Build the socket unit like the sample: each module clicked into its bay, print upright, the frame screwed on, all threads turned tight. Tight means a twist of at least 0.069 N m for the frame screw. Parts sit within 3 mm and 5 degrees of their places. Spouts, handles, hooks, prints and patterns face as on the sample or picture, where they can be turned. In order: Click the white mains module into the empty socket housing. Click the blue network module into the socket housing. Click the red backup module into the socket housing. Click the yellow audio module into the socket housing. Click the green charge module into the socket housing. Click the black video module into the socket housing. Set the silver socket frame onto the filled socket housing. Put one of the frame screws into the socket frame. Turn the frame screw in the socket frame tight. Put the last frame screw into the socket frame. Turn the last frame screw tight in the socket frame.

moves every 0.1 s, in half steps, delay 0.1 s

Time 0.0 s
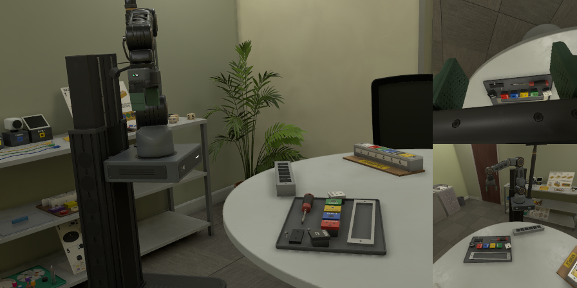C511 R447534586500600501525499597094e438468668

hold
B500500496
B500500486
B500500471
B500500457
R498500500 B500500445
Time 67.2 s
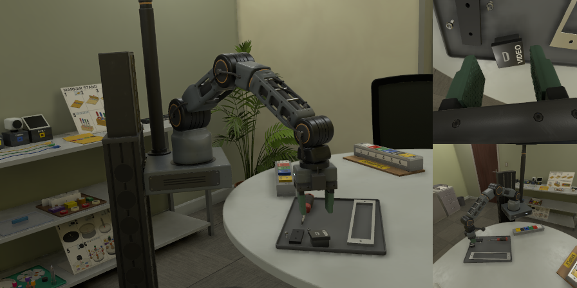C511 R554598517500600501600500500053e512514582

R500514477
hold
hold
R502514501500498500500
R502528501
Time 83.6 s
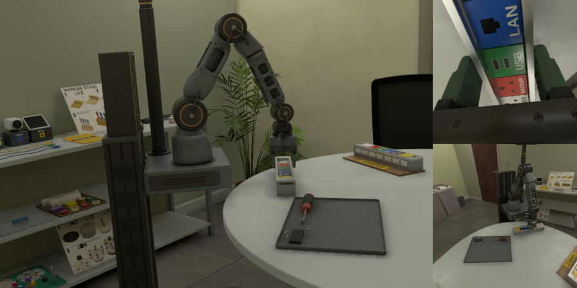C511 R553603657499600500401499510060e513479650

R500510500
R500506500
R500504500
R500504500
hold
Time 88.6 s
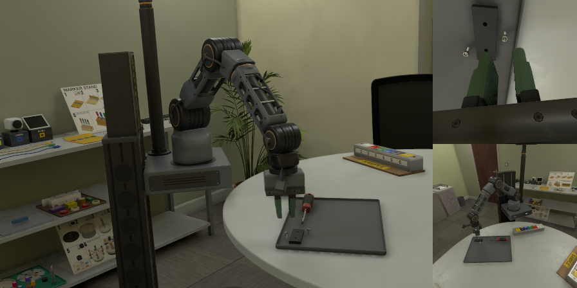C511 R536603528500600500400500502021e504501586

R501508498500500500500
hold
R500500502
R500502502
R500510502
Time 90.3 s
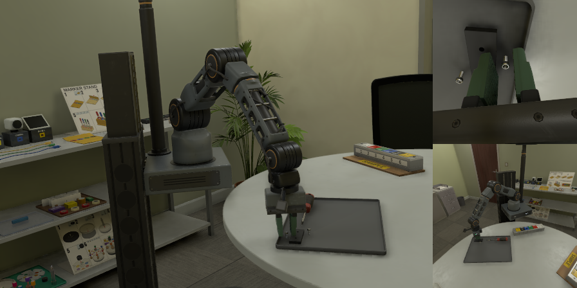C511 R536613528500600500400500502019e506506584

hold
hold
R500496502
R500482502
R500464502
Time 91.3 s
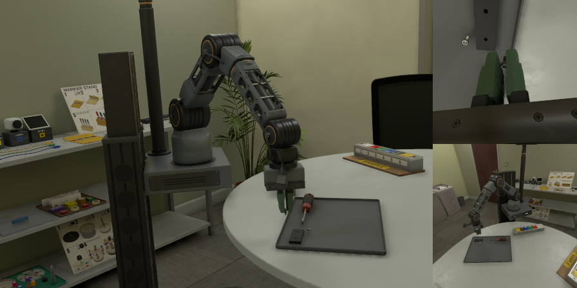C511 R538596537500600500400500493008e503491595

R515488610500458500500
R516496612500458500500
R516500612500458500500
R518502613502456500500
R518502613502456500500
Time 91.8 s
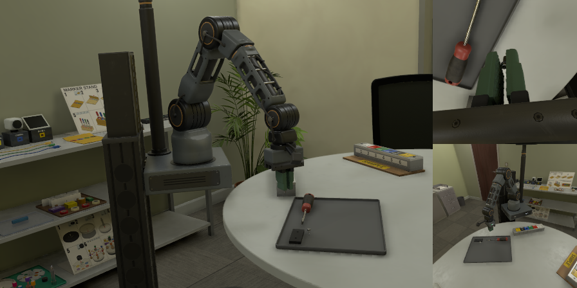C511 R542593566500600499410500456008e503480611

R516500612500458502500
R516500612500458500500
R518502611502458500500
R518504611502458500500
R517506607502466500500
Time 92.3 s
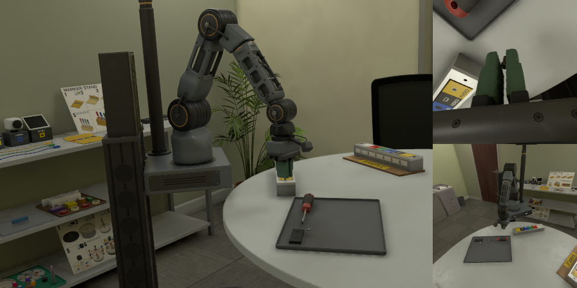C511 R546593596500600499434500425008e502475625

R514510596502478500500
R511516569502488500500
R509518543
R505512521
hold
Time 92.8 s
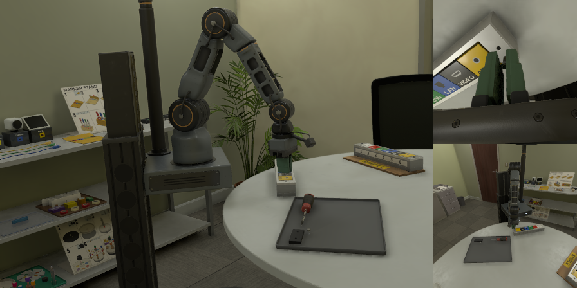C511 R548597615500600500446500416008e505475631

hold
hold
hold
R502508501
R502516501
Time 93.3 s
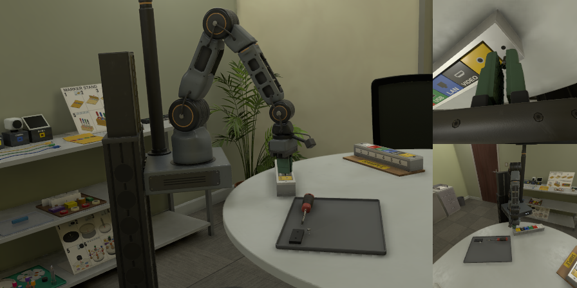C511 R549597615500600500446500416008e506475631

R502516501
R502512500
R500510500
R500508500
R500506500
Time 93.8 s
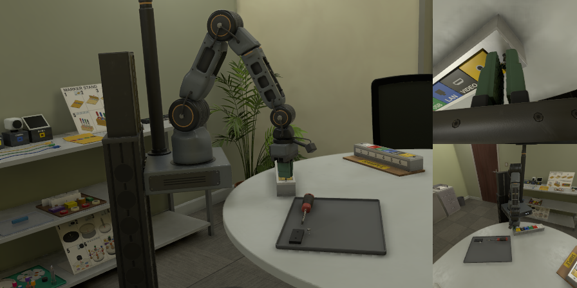C511 R549601616500600500446500416008e508477630

R500504500
R500504500
R500506500
hold
hold
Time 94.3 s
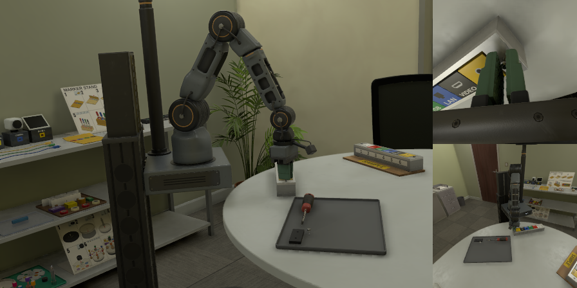C511 R549602616500600500446500416008e510478629

hold
R498504500
R499508502
R499508502
R500508500
hold
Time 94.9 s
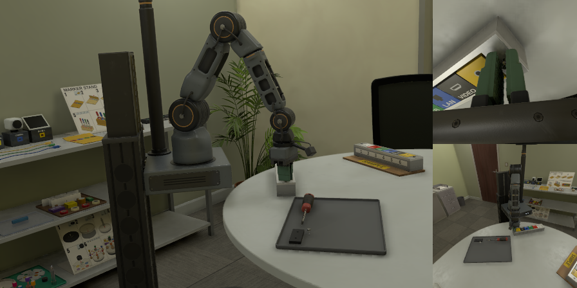C511 R549603616500600500446500416008e511478629

hold
R500502500500550500500
R500502500500600500500
R500502500500620500500
R500502500502622500500
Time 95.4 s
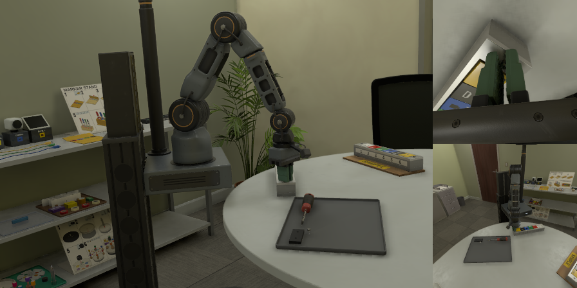C511 R549604616500600500414500449008e511478629

R500502500502624500500
R500502500502624500500
R500502500500622500500
R500502500500622500500
R500502500502624500500
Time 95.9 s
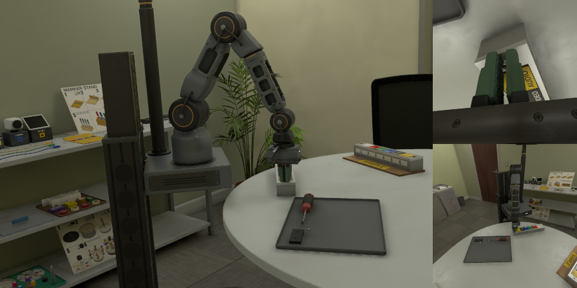C511 R549604616500600500416500555008e511478629

R500502500502624500500
R500502500502624500500
R500502500502622500500
R500502500502622500500
R500502500502624500500
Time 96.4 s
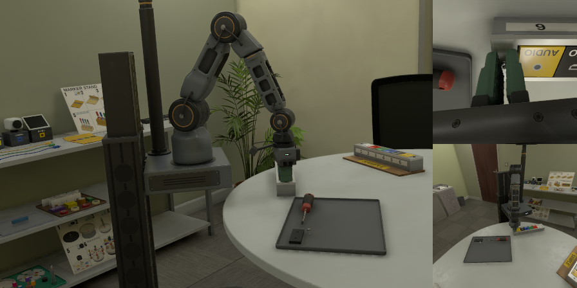C511 R549604616500600500513500599008e511479629

R500502500502624500500
R500502500502622500500
R500502500502622500500
R500502500502624500500
R500502500502624500500
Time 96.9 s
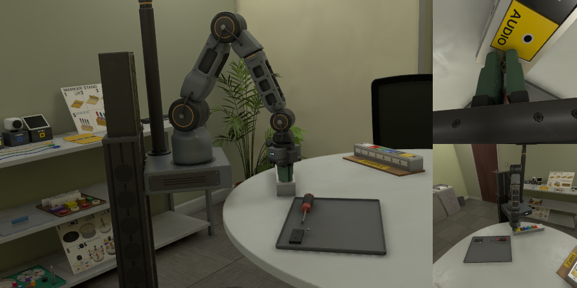C511 R549604616500600500595500531008e511479629

R500502500502624500500
R500502500502622500500
R500502500502622500500
R500502500500624500500
R500502500500624500500
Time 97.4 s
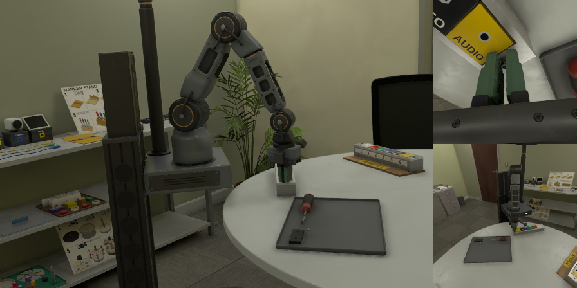C511 R549604616500600500569500428008e511479629

R500502500502622500500
R500502500502614500500
R500502500500574500500
R500502500500530500500
hold
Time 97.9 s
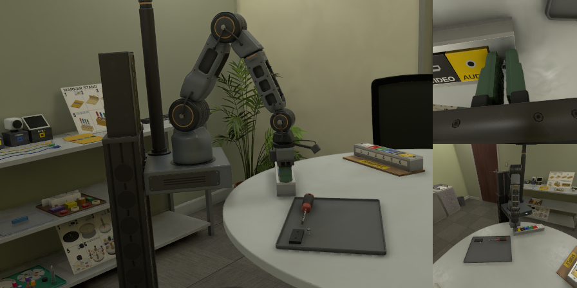C511 R549604616500600500489500401008e511479629

hold
R500502500500500500508
hold
hold
hold
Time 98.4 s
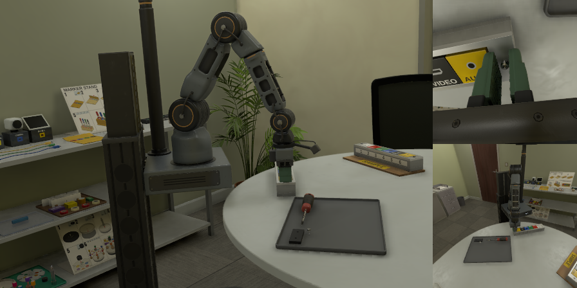C511 R548604616500600500487500401016e511479629

R500500502500492500500
R502500500500450500500
R500498500500404500500
R500498500498382500500
R500498500498380500500
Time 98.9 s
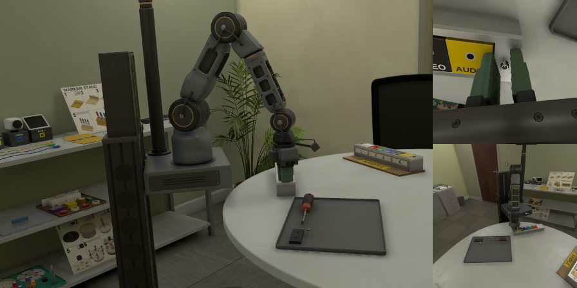C511 R549604616500600500544500410016e511479629

R500500500500380500500
R500500500500378500500
R500500500498378500500
R500500500498378500500
R500500500500378500500
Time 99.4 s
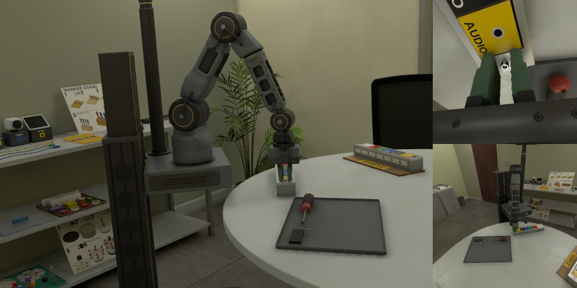C511 R549604616500600500599500489016e511478629

R500500500500378500500
R500500500498378500500
R500500500498378500500
R500500500498380500500
R500500500500380500500
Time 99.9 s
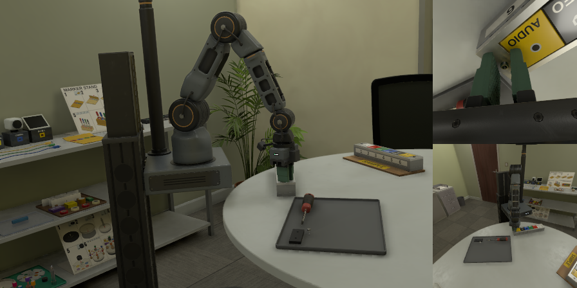C511 R549604616500600500553500585016e511478629

R500500500500378502500
R502500500498378500500
R500500500498378500500
R500500500498378500500
R500500500498378500500
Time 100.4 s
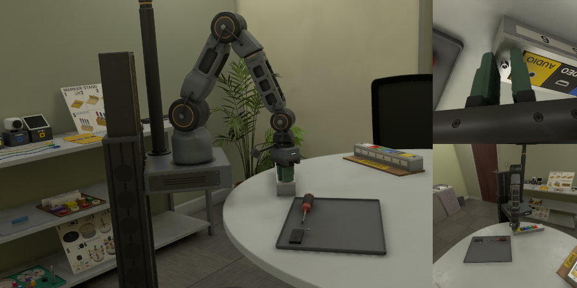C511 R549604616500600500447500585016e511479629

R500500500500378500500
R500500500500378500500
R500500500498380500500
R500500500498380500500
R500500500500378500500
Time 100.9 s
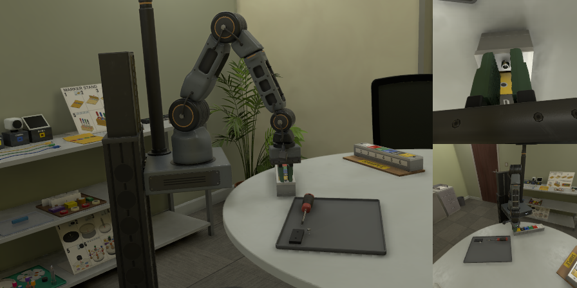C511 R549604616500600500401500489016e511479629

R500500498500378500500
R500500500498386500500
R500500500498428500500
R500500500500474500500
hold
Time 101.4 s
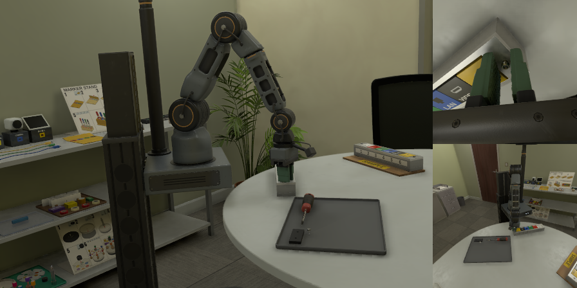C511 R549604616500600500446500416016e511479629

hold
R500500500500500500492
hold
R500498500
hold
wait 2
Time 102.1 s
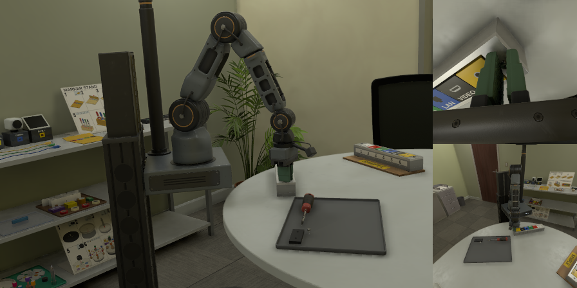C511 R549604616500600500446500416008e511478629

hold
R500500500500500500497
R500500500500508500500
R500500500500550500500
R500500500500596500500
R500500500502616500500
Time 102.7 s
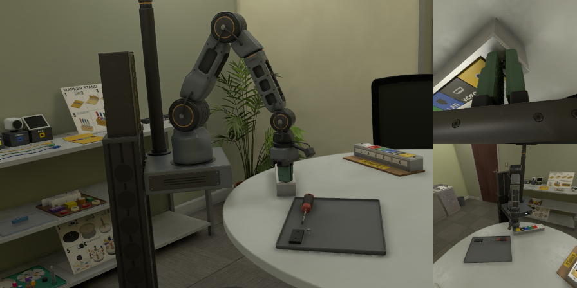C511 R549604616500600500427500432007e511478629

R500500502502620500500
R500500502500622500500
R500500502500622500500
R500500502502622500500
R500500502502622500500
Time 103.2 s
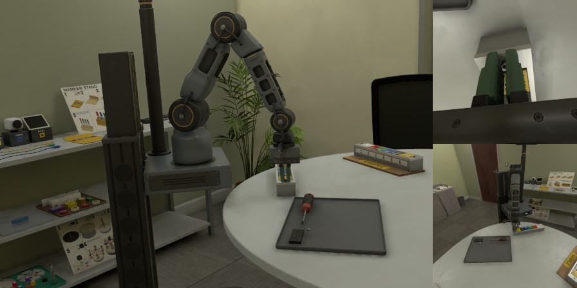C511 R549604616500600500407500536007e511478629

R502500501502622500500
R502500501500622500500
R502500500500622500500
R502500500501620498500
R502500500501620498500
